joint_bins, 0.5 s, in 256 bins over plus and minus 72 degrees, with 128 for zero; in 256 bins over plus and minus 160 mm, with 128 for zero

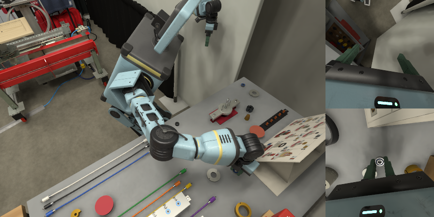R joints 140 54 -117 79 -77 82 144, 578 -426 55, 1 -1 -100, 84 -54 1, 23. L joints 155 84 -96 129 112 -109 48, 338 383 178, 0 -1 -100, 0 100 -1, 110. Torso joints 357. Base. Camera 388 -827 884, -20 61 -77, 96 27 -4

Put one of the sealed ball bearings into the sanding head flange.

138 143 135 173 124 137 95 0 128 128 128 128 128 128 128 255 128 128 128 128
